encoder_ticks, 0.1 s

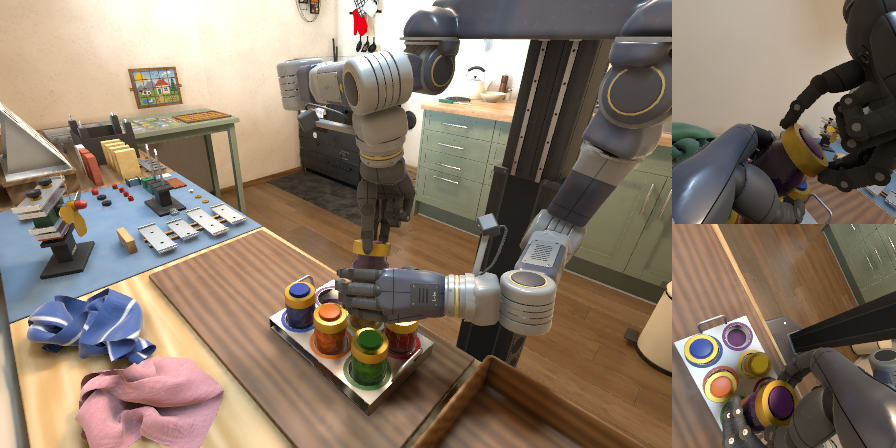R joints 5 87 -83 78 97 -103 -140, 434 26 240, 31 29 -91, -77 -49 -41, 50, tips 14 13 124, 23 78 125, 6 77 126, -10 43 56, -22 42 50. L joints 82 -14 -67 100 69 -70 -22, 451 21 181, 5 -92 -38, -95 7 -31, 54, tips 15 -13 124, 21 -82 126, 4 -81 125, -12 -81 121, -27 -83 109. Torso joints 640. Base. Camera 757 375 524, -52 -72 -47, -81 59 0
2106,3041,1103,2937,3150,872,452,50,14,13,124,23,78,125,6,77,126,-10,43,56,-22,42,50,2985,1894,1286,3184,2830,1257,1802,54,15,-13,124,21,-82,126,4,-81,125,-12,-81,121,-27,-83,109,640,0,0,2048

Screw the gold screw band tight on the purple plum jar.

2096,3067,1071,2942,3157,879,417,35,16,48,115,21,59,121,6,60,120,-10,44,56,-21,42,50,2974,1881,1279,3178,2817,1277,1794,35,15,-23,124,21,-71,126,4,-69,125,-12,-86,121,-27,-71,109,640,0,0,2048
